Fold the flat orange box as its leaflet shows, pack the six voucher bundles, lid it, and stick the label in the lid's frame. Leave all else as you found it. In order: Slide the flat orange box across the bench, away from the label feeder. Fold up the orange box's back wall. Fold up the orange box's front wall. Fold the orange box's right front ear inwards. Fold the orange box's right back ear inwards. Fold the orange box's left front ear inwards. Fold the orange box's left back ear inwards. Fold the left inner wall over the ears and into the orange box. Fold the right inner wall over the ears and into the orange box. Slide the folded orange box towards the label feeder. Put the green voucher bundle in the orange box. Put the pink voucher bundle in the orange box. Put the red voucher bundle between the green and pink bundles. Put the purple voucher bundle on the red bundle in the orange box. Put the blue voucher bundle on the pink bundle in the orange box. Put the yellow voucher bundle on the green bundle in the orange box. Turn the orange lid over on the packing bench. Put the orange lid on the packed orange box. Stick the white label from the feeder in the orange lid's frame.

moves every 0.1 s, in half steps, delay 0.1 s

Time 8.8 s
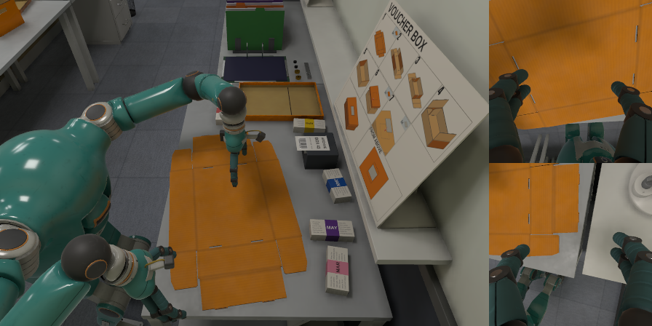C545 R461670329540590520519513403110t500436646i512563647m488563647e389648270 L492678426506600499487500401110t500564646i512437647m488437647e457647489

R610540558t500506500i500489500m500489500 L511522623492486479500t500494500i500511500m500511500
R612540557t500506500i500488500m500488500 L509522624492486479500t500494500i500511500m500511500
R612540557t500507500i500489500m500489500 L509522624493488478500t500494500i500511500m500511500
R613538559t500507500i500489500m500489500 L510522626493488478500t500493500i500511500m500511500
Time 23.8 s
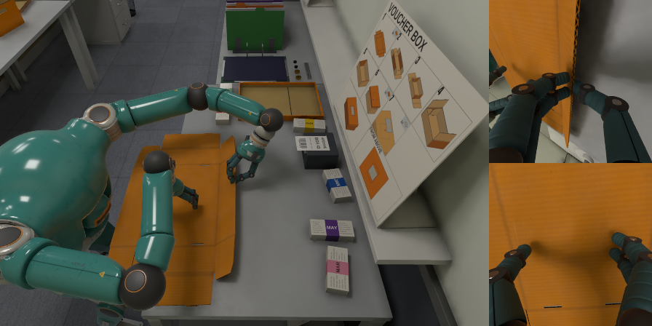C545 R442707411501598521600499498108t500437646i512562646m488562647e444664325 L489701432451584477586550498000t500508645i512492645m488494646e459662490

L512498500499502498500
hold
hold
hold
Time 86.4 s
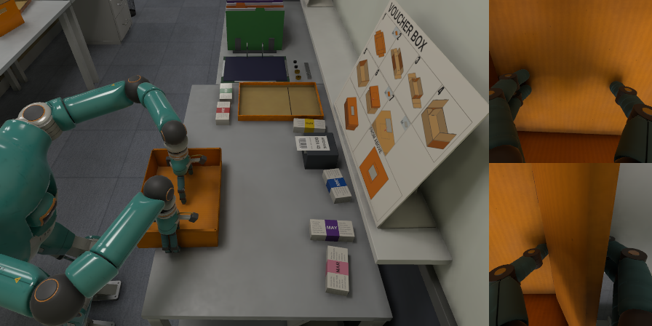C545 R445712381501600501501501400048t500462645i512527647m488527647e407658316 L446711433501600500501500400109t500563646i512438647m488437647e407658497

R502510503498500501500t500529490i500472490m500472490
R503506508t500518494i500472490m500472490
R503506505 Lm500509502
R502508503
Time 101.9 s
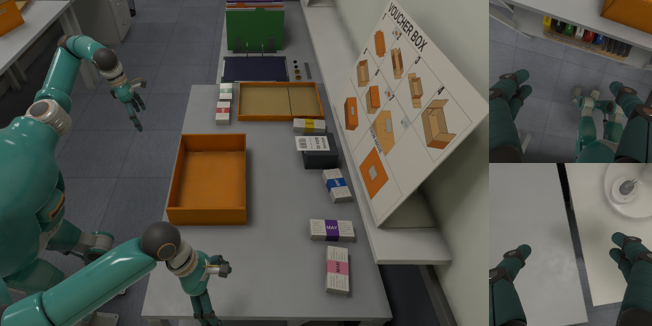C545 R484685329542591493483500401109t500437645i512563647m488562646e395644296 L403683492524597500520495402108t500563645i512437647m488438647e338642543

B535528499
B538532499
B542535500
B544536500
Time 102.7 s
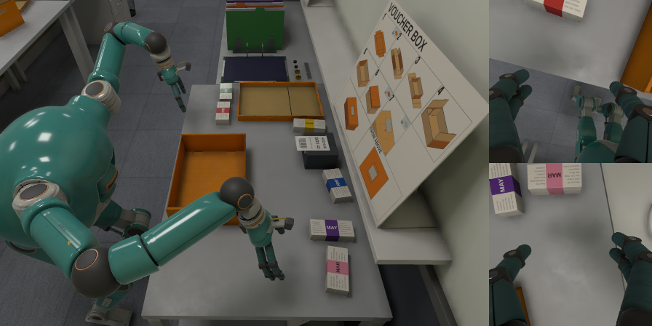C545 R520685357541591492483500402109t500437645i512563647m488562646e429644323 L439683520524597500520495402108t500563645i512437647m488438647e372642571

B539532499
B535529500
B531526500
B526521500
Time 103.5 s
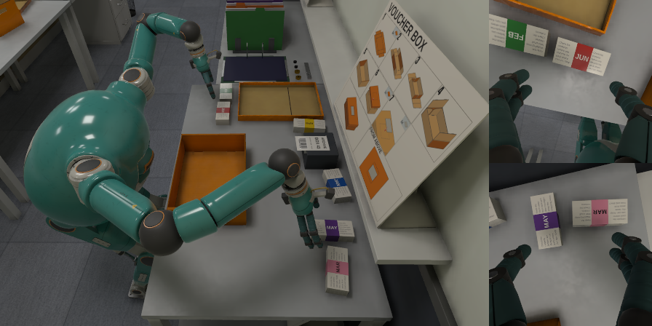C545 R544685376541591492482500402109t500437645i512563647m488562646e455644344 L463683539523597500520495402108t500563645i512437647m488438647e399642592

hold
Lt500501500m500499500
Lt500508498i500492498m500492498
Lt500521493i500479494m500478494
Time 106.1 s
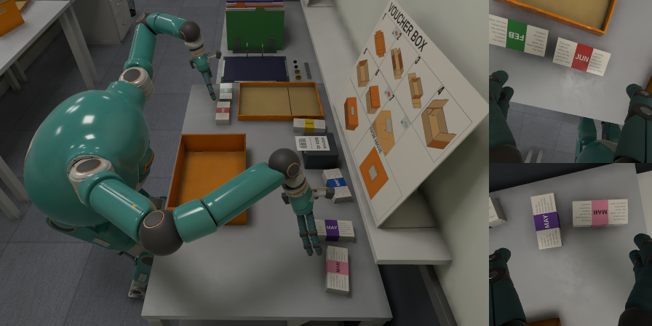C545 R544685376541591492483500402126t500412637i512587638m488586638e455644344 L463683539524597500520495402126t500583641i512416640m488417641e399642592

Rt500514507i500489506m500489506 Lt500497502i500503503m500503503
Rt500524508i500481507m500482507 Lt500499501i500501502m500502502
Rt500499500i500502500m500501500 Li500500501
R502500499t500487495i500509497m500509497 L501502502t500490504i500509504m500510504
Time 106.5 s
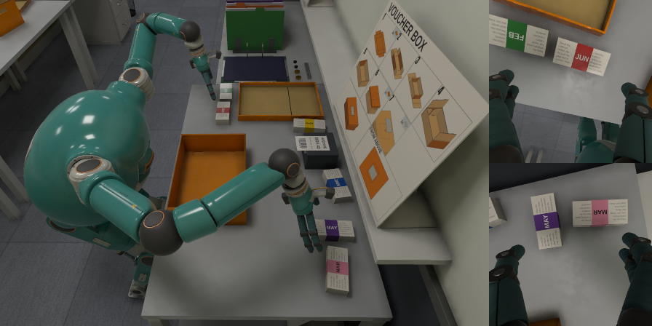C545 R544685376541591492483500402123t500432646i512572645m488572645e455644344 L463683539524597500520495402126t500579643i512419643m488421644e399642592

R503506493 L503506512500502500500t500501500i500502501m500501500
R507512484 L504512528502504499500m500498499
R512522466501500497500 L509522551503508498500t500505498
R516532454500502496500 L512532572502512496500i500498499
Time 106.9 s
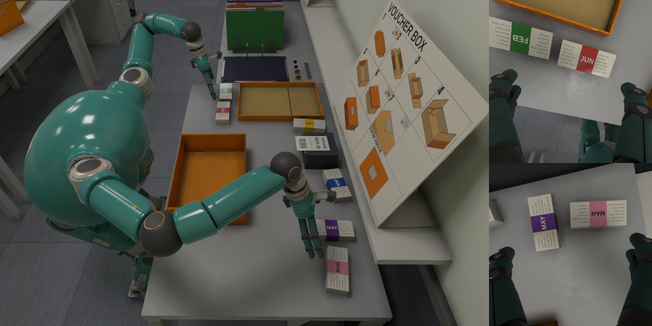C545 R545687373542591493483500402126t500415640i512583641m488584641e455645344 L464685543524597500518496402126t500579643i512422645m488422644e396643592

R521538447499502494500 L514540586504514495500
R524540445 L517544591505516497500e452508495
R527544445500500496500 L519546587505516497500e469508496
R528546451500502496500 L522546576505512497500e485504498
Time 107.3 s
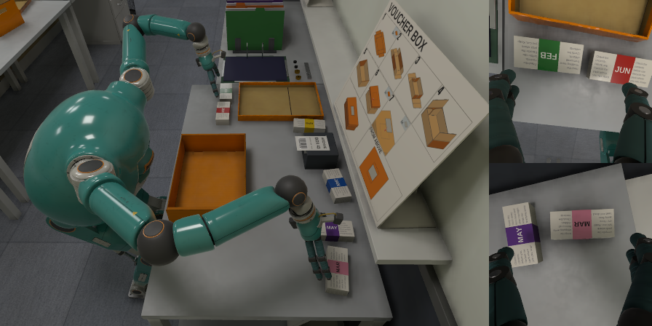C545 R549695362544589492482500402126t500415640i512584641m488584641e453649341 L467694561526597500507498400126t500580643i512421644m488421644e385643591

R530546465 L526548552505508497500
R530550476 L529550531
R528550487499500498500 L527548513502502499500
R522542493 L523542502
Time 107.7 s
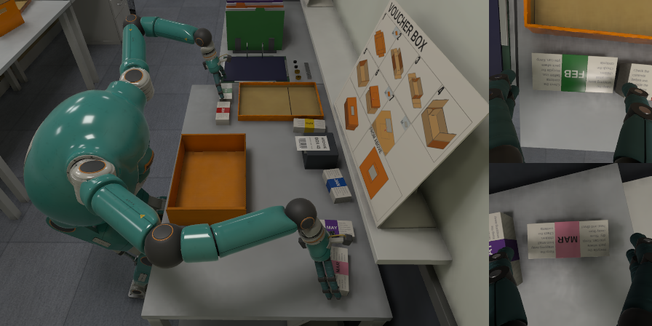C545 R556705355546589492481500402126t500415640i512584641m488584641e456654343 L473704571527596500501500400126t500580643i512421644m488421644e385644591

R515528498 L513528499
R507518500 L507518500
R503508501 L503508501
hold
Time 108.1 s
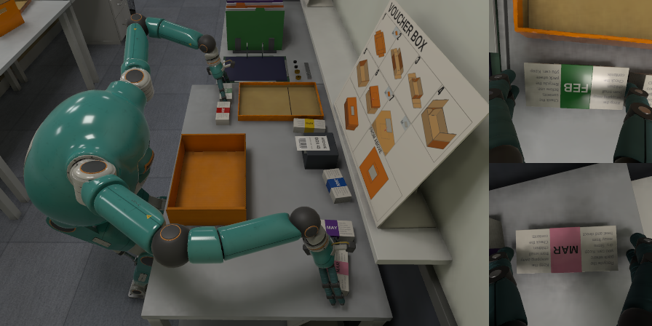C545 R559711355546588491481500402126t500415640i512584641m488584641e458657345 L476710571527596500501500400126t500580643i512421644m488421644e389643591

hold
R500500500t500508504i500493504m500493504 Lt500496502i500505503m500505503
Rt500515505i500487505m500486505 Li500512503m500512503
Rt500513505i500487505m500486505 Li500513502m500512502
Rt500505502i500490502m500489502 Lt500500501i500506501m500507501
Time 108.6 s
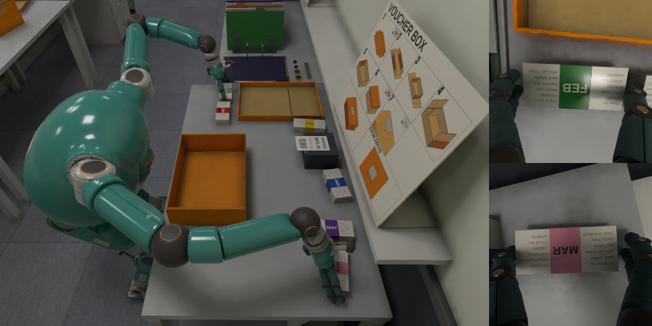C545 R559711355546588491481500402126t500425644i512575645m488574645e458658345 L476710571528596501501500400126t500578644i512429647m488429647e389643591

Rt500490496i500493501m500493501 Lt500501500i500504500m500505500
Ri500494500m500499500 Lt500495502i500503501m500503501
Rt500497499i500499500m500499500 Lt500483506i500512503m500512503
Rt500516507i500489503m500488503 Lt500470507i500522503m500522503
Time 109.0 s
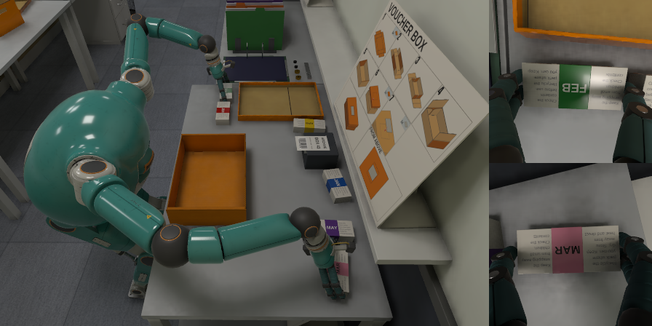C545 R559711355546588491481500402126t500418641i512566646m488568646e458658345 L476710571528596500501500400125t500577645i512435647m488435647e389643591

Rt500533510i500476503m500474503 Lt500462507i500530503m500530503
Rt500542508i500468501m500467501 Lt500464506
R500498500i500468501m500467501 L500498500t500463506i500533501m500533501
R496482500 L497482499
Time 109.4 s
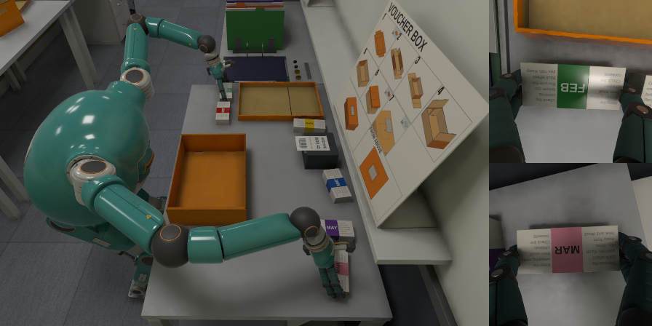C545 R559711355546588491481500402121t500426645i512564647m488564647e458658345 L476710571528596501501500400120t500572646i512435647m488435647e389643591

R490462504500498500500i500468501 L493462493500502500500t500464506
R479434516500490500500 L487438475499508498500e488510500
R465420531500480500500 L482424452499516498500
R454414548500468500500 L480424427500524500500
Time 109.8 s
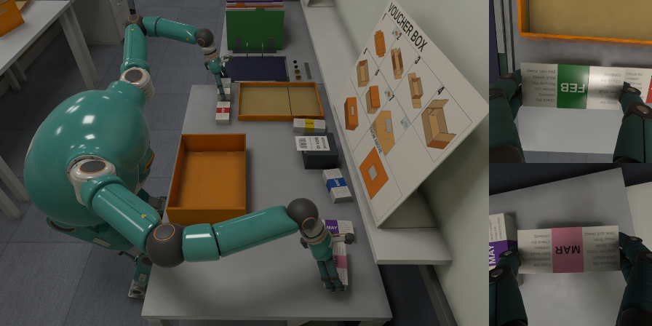C545 R556704356546588493484500401121t500426645i512564647m488564647e456654343 L475702569528596500499500400120t500573646i512435647m488435647e387644591

R446424557500458500500 L480432408499530503500
R436440564500452500500 L483442395498536501500
R424454564500448500500e458476470 L487450390498540501500
R413474561500446500500 L493466384498544501500
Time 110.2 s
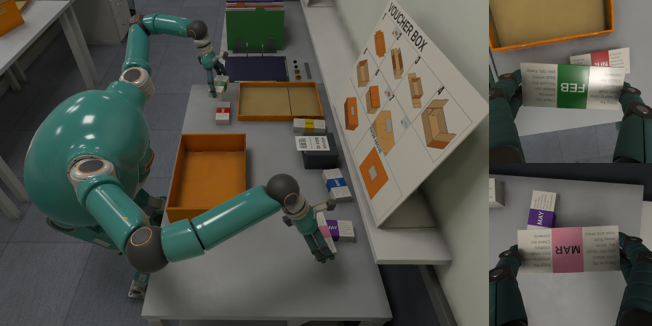C545 R543686370547588508517500401121t500426645i512564647m488564647e449648337 L470686548527596493474501403120t500573646i512435647m488435647e391644592

R406488561500444500500 L502480379498550501500
R402498562501444502500 L506492378498552501500
R402498562501442502500t500537506i500467501m500466501 L508498377498554501500
R402498562501442502500 L508500377500554500500
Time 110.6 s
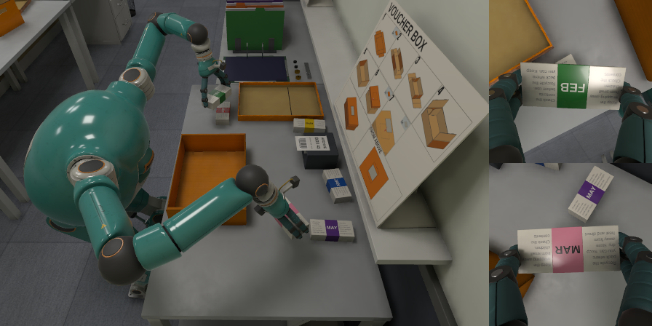C545 R523684383540588525555499417121t500426645i512564647m488564647e438646330 L470683522522596484441500419120t500573646i512435647m488435647e410642591

R402498562501444502500 L509498376499554498500t500465506i500534502m500534502e621484452
R402500562501444502500 L509498376497554499500
R402498562503442501500 L508498377498554501500
R402498562503442501500e482492495 L508500377498554501500
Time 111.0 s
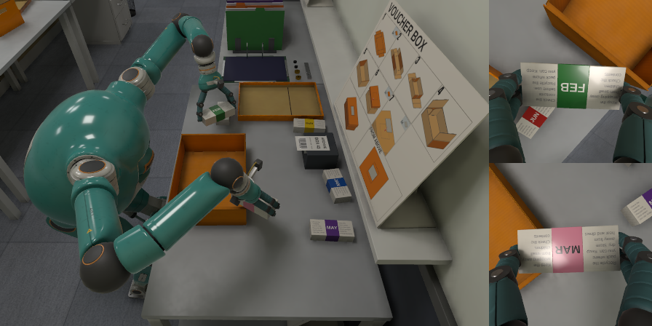C545 R501684397526588539584499446121t500427645i512564647m488564647e431645326 L472682495514596477414500449120t500573646i512435647m488435647e437639581

R403498561501444502500 L508498377497554499500e601496408
R406498561500446500500 L508498381497552499500e588494402
R415498556501450502500 L508498393499546498500e572498405
R437498542501462502500 L507498420499534498500e550502426
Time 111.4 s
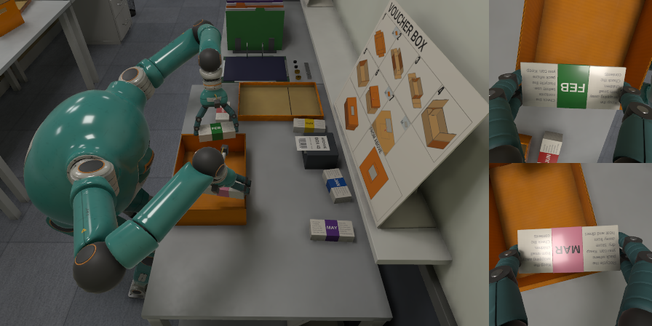C545 R481683410508588546599499484121t500427645i512564647m488564647e429644326 L473682469503596473401500486120t500573646i512435647m488435647e459638561

R459500526501476502500 L503500448499522498500e530504453
R480498513501488502500t500536506i500466501 L502498477497510499500e512502478
Le502502496
hold
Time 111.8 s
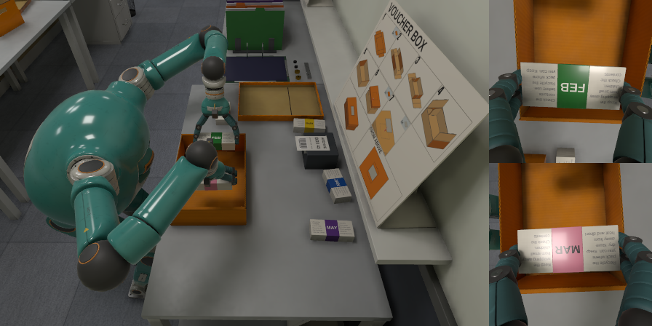C545 R473683414500588547600500499121t500426645i512564647m488564647e430644326 L474682460500596472400500501120t500573646i512435647m488435647e467638549

L498500501500500500500t500466506
R500504500 L500502500
R500516500 L500514500
R500532500 L500532500
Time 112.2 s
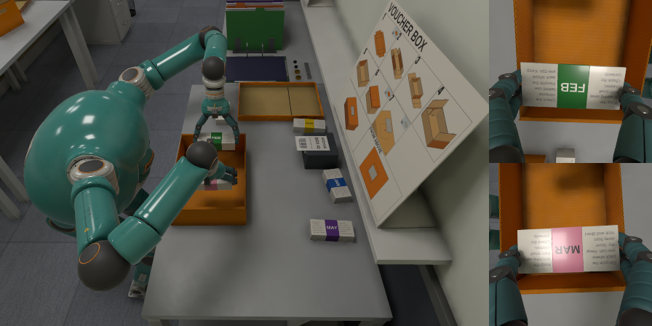C545 R473684415500588547600500499121t500426645i512564647m488564647e430644327 L474683460500596472400500501120t500573646i512435647m488435647e467638550

R500554500 L500556500
R502572499 L500574500
R502580499t500535506m500465501 L500580500e508534505
R500576500 L498576501e507532503
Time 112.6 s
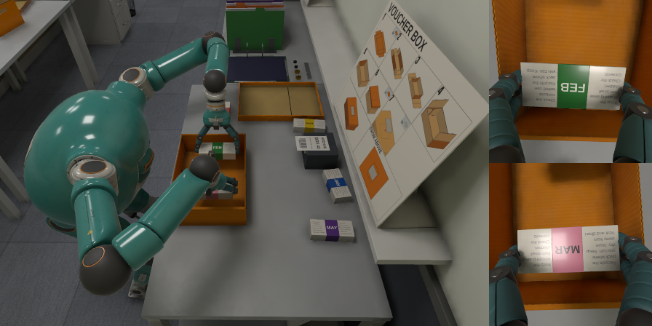C545 R473697415500588547600501500121t500426645i512564647m488564647e430647326 L474696460500596472400500501120t500573646i512435647m488435647e469644550

R500562500 L498562501e505526504
R500546500 L498546501
R500528500 L500528500
R500514500 L500514500t500467506i500535502m500535502
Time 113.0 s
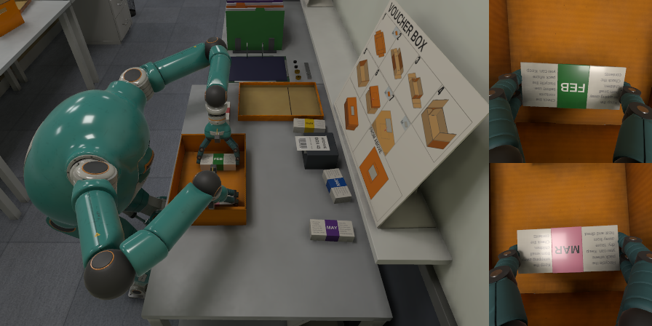C545 R473709415500588547600501500121t500426645i512564647m488564647e431650325 L474708460500596472400500501120t500573646i512435647m488435647e470650551

hold
hold
Rt500524506i500476502m500476502 Lt500477506i500524503m500525503
R500498500t500507502i500493501m500493501 L498500501t500494502i500507501m500507501
R499488498t500499500i500501500m500501500 L500490500t500501500i500499500m500499500
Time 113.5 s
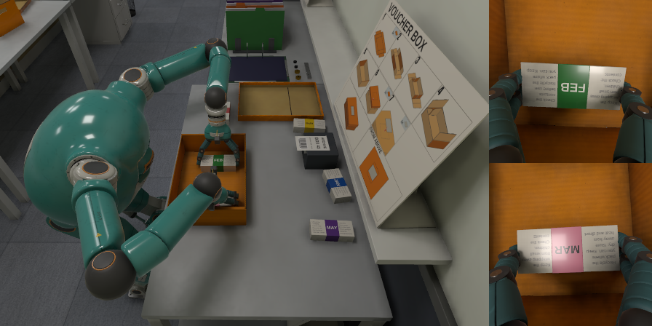C545 R473710415499588547600501500121t500426645i512564647m488564647e432651325 L474709460501596472400501501121t500573646i512435647m488435647e470651551

R500472500t500498500i500502500m500502500 L500476500t500501500i500498500m500498500
R500446500t500498500i500503500m500503500 L500448500t500502500i500497501m500497501
R500420500t500497499i500505500m500505500 L500424500t500503499i500495501m500495501
R510408496500506500500t500496498i500511498m500511498 L499410506501496502500t500504498i500491498m500491498
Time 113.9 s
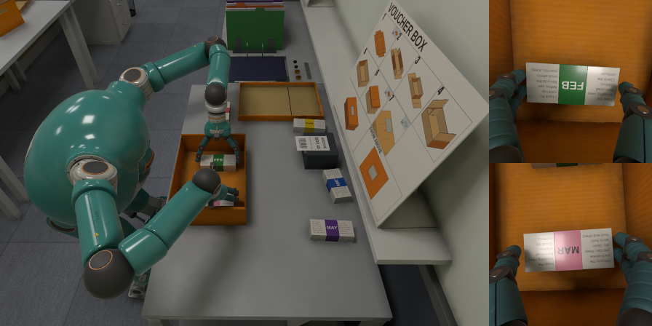C545 R473704415500588547600500500126t500423644i512566647m488567647e431649325 L474703460500596472400500501126t500576645i512432647m488432647e469648551

R525410494500514500500t500499499 L498410515501490502500t500502499e481452507
R553436486498530501500 L493430538505474504500i500495498m500495498e471456525
R581464478498544504500e517488513 L486454561507458507500e461466543
R600486470498556504500 L483478582508444509500e448476561
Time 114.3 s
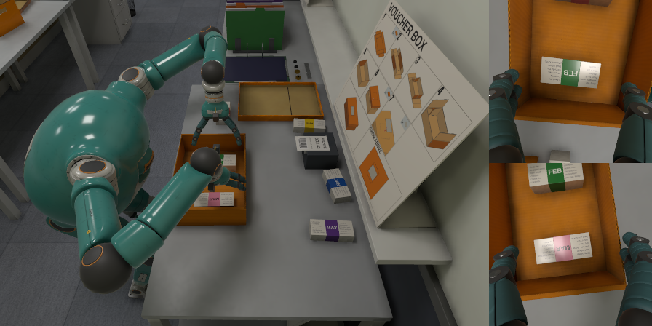C545 R479686413506588546599500488126t500421643i512576645m488577645e431645326 L473686464501596474400499491126t500579644i512424645m488424645e465639553

R610496469498562504500 L480494595511434510500
R615500468496564505500 L477500599511430510500
R615500468495564503500 L477500599511430510500
R615500468497564502500 L478498601512430511500
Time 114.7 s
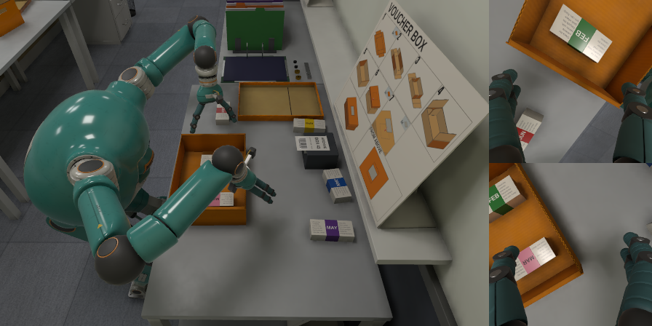C545 R502684406521590539585503447126t500421643i512577645m488577645e438645331 L469683483506598481415495447126t500579644i512423645m488423645e453636567

R615500468497564502500 L478498601512432511500
R616502467495566503500e557494549 L481502602512432511500
R616504470495564503500e557492556 L485510599511436510500
R610514469496562500500 L496526595510444508500
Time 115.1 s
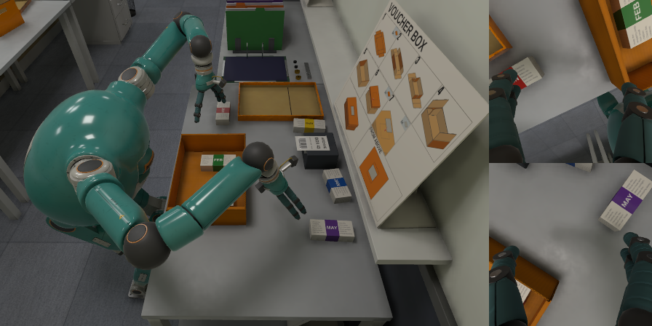C545 R527684399533591523551503414126t500421643i512577645m488577645e450645339 L464683505505600492453495412126t500579644i512423645m488423645e437637580

R601530465496558500500 L506542588507454507500
R586550465497550502500 L515554580506464506500
R570566465497542502500 L520560573505472504500
R550560474497532499500 L516548556504480502500
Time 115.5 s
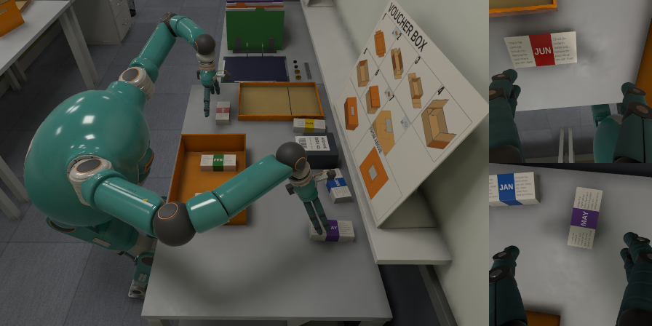C545 R548690391537593506511502401126t500421643i512577645m488577645e462646352 L465691524501600498487498401126t500579644i512423645m488423645e423641588

R530544481497520499500 L511530536504488502500
R514522489497510499500 L503514517503494501500
hold
L500500500
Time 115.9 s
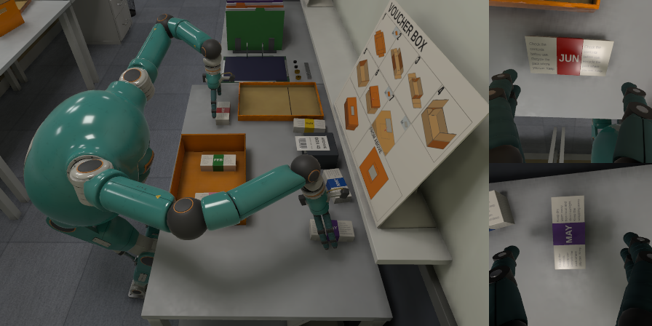C545 R556699387537593498494500400126t500421643i512577645m488577645e466650357 L467699533500600500498500400126t500579644i512423645m488423645e418643589

hold
Rt500506503i500497502m500496502 Lt500501499i500498499m500498499
Rt500514503i500489502m500488502 Lt500506496i500494496m500494496
Rt500513502i500488502 L500500500i500494496m500494496
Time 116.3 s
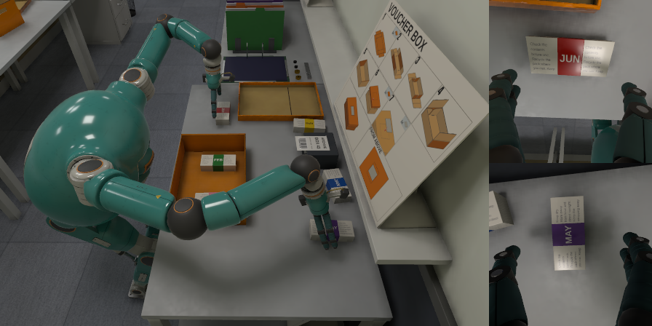C545 R556699387537593497494500400126t500424644i512576646m488575646e466650357 L467699533500600500498500400126t500580643i512422645m488422644e418643589

Rt500509500i500488500m500488500 Lt500504497
Rt500508500i500489500m500489500
Rt500506500i500489500m500489500
Rt500506500i500489500m500488500
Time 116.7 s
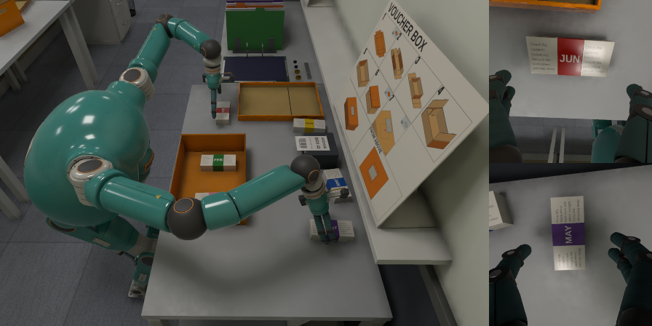C545 R556699387537593497494500400104t500438646i512559647m488559647e466650357 L467699533500600500498500400126t500585640i512417641m488417641e418643589

R501500502t500506500i500496500m500495500
Rt500507500i500496500m500495500
Rt500507500i500497500
Rt500504501i500493500m500492500
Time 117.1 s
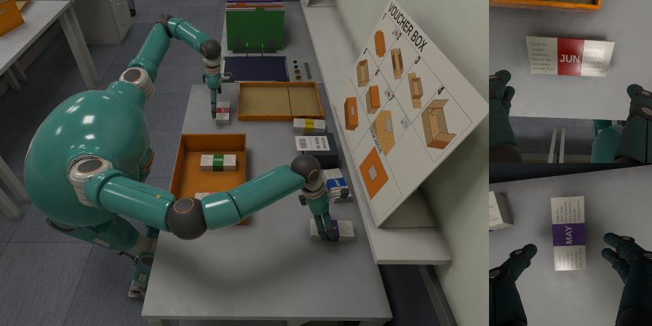C545 R556699387537593497494500400088t500446646i512552647m488551647e466651357 L467699533500600500498500400126t500585639i512416641m488416641e418643589

Rt500499500i500498500m500499500
Rt500500499i500499500m500499500
Rt500514499i500490500m500491500
Rt500503500i500501500m500502500
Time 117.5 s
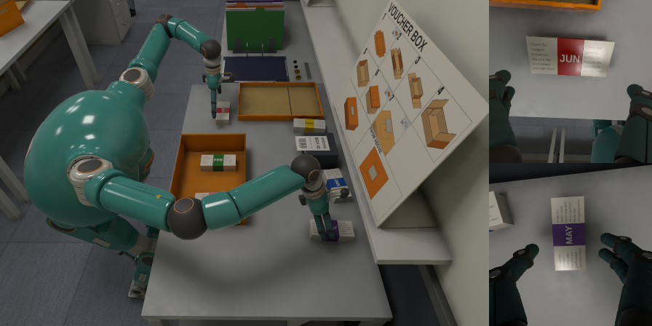C545 R556699387537593497494500400082t500448646i512548647m488547647e466650357 L467699533500600500498500400126t500585639i512416641m488416641e418643589

Rt500499500
hold
hold
R502500499 L500502500
L500502500500502500500
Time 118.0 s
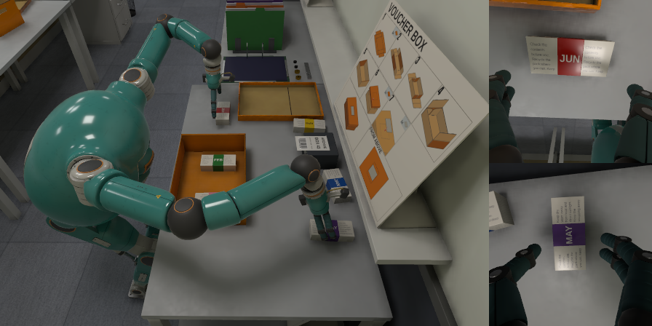C545 R556699387537593497494500400081t500450646i512548647m488549647e466650357 L467699533500600500498500400126t500585639i512416641m488416641e418643589

R502502499 L502502499
R504506500 L504506500
R510514501 L510512501
R519526500 L519526500
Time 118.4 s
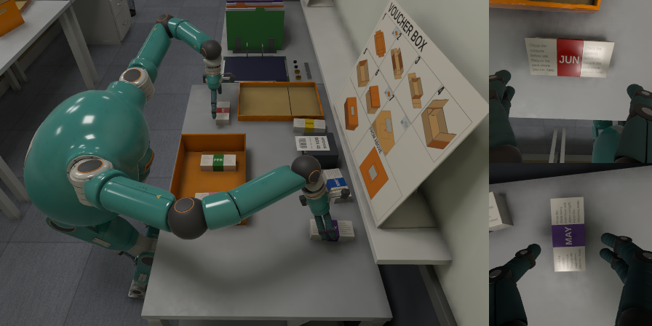C545 R556700387537593497494500400082t500450646i512549647m488549647e466651358 L468699533500600500497500400126t500585639i512416641m488416641e419643589

R525536498 L525536498
R527542497500502500500 L525542498
R521540499 L522540501
R513530499 L514530500
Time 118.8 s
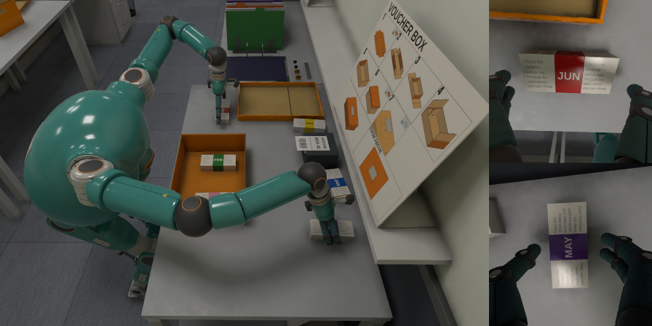C545 R561707387537593497494500400082t500450646i512549647m488549647e469655362 L472706533500600500497500400126t500585639i512416641m488416641e423644589

R509520499 L507518500
L503510501
R500502500
hold
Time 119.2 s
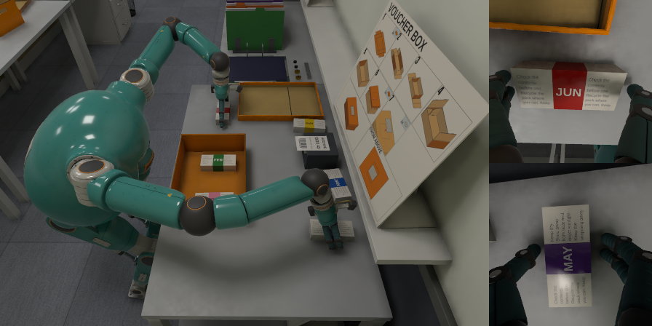C545 R563711386537593497493500400082t500450646i512549647m488549647e471657364 L475711533500600500497500400126t500585639i512416641m488416641e425645588

hold
Rt500509500i500492500m500492500 Lt500491505i500509505m500508505
Rt500513500i500489500m500488500 Lt500488506i500512506m500512506
Ri500489500m500488500 Lt500489505i500512505m500512505
Rt500508500i500488500m500488500 Lt500492502i500511502m500511502
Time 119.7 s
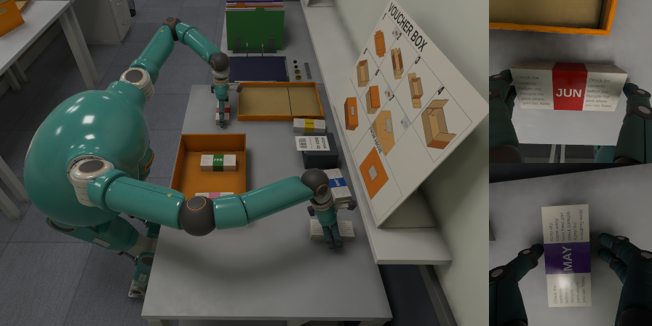C545 R563711386537593497493499400074t500455646i512545647m488546647e470657364 L475711533500600500497500400126t500581642i512420643m488420643e425645588

Rt500499500i500489500m500488500 Li500501501
Rt500506499i500496499m500496500 Lt500496500i500498500m500502500
Rt500518496i500490498m500490498 Lt500496503i500511503m500508503
Rt500531490i500482494m500483495 Lt500482506i500524505m500521505
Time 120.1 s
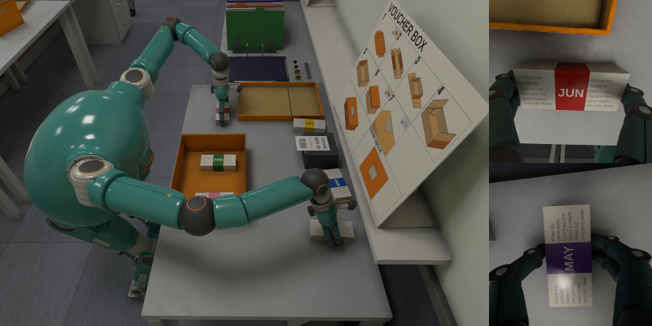C545 R563711386537593497493499400053t500462646i512532647m488533647e470657364 L475711533500600500497500400125t500571645i512428647m488431646e425645588

Rt500531489i500478493m500479494 Lt500468506i500531504m500531505
Rt500534487i500472491m500473492 Lt500466506i500526504m500529504
R500492500t500533488 L499492498t500463506i500530502m500532502
R496476500 L495476496
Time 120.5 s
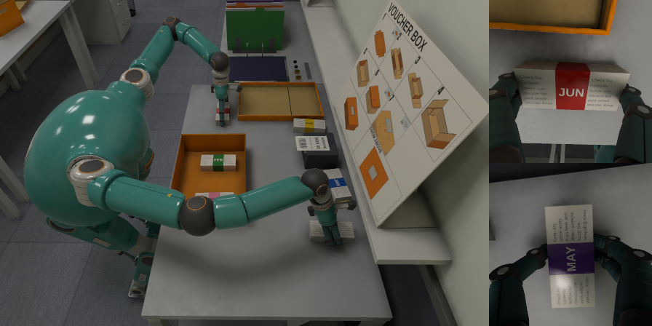C545 R563711386537593497493499400049t500467645i512533646m488533646e470657364 L475711533500600500497500400120t500570646i512433648m488433647e425645588

R484450501 L490450488500504500500t500464506
R469428500502498499500 L484428470500512500500e507482493
R451414498 L480418446500520500500e527474483
R434414497 L480420423500528500500
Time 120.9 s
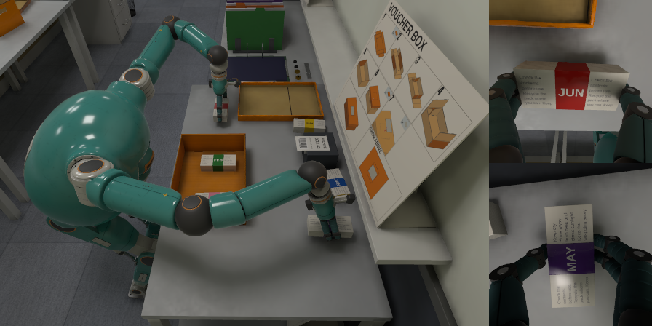C545 R560702387538593498494500400049t500467645i512533646m488533646e468653360 L472701530500600500493500400120t500570646i512433647m488433647e425643588

R421426498 L480430408500536500500
R411444497501498502500e447464441 L485442401500540500500
R402464498e441470440 L491458392500546500500
R392480497499498503500 L500474384498554501500
